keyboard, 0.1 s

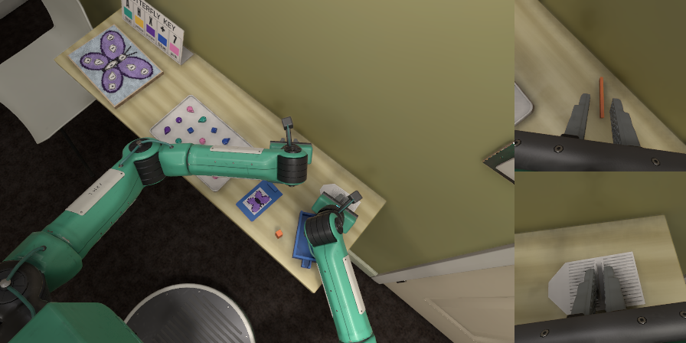R 245 987 275, 43 72 55, 79 0 -61, 11. L 91 935 435, 5 76 65, 100 -1 -7, 26. Base. Camera 1006, 0 94 35, 100 0 0

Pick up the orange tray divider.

R> x11 L> d3 f1 w3 q2
